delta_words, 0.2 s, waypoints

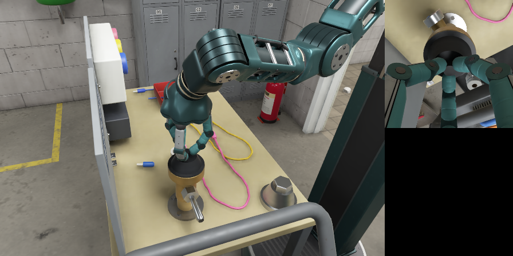R -3 397 453, 0 100 0, 71 0 -70, 11, tips 0 -12 151, 13 7 151, -12 7 151. Camera 583, 2 60 80, 100 -3 0

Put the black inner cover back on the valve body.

R right 0 close 11t500509495i487493492m512493493
